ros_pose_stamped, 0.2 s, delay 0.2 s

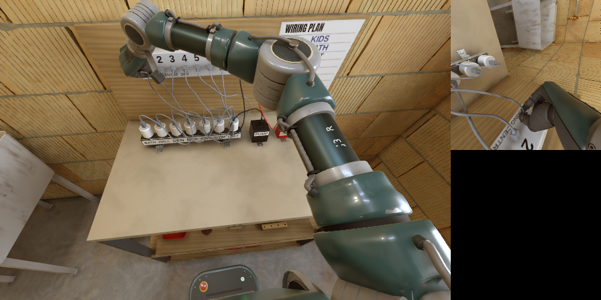R 721 162 282, 70 -16 -69, -2 97 -25, 0, tips 15 38 124, 17 53 126, 6 44 69, -10 40 61, -21 39 55. Base. Head -9 52. Camera 129 -12 582, 60 -9 -79, -15 -99 0
pose: {position: {x: 0.7206, y: 0.1625, z: 0.2817}, orientation: {x: -0.059, y: 0.918, z: -0.114, w: 0.376}}
gripper: {position: 0.0000}
thumb: {thumb_x: 0.0150, thumb_y: 0.0377, thumb_z: 0.1239}
index: {index_x: 0.0165, index_y: 0.0534, index_z: 0.1256}
middle: {middle_x: 0.0061, middle_y: 0.0436, middle_z: 0.0692}
ring: {ring_x: -0.0097, ring_y: 0.0399, ring_z: 0.0612}
little: {little_x: -0.0210, little_y: 0.0394, little_z: 0.0554}
base: {forward: 0.0000, left: 0.0000, turn_left: 0.000}
head: {pan: -0.152, tilt: 0.910}

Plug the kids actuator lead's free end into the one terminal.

pose: {position: {x: 0.7309, y: 0.1593, z: 0.2835}, orientation: {x: -0.059, y: 0.918, z: -0.114, w: 0.376}}
thumb: {thumb_x: 0.0160, thumb_y: 0.0468, thumb_z: 0.1214}
index: {index_x: 0.0185, index_y: 0.0426, index_z: 0.1221}
middle: {middle_x: 0.0061, middle_y: 0.0436, middle_z: 0.0645}
ring: {ring_x: -0.0097, ring_y: 0.0404, ring_z: 0.0580}
little: {little_x: -0.0212, little_y: 0.0408, little_z: 0.0522}
base: {forward: -0.0002, left: 0.0000, turn_left: 0.000}
head: {pan: -0.153, tilt: 0.909}
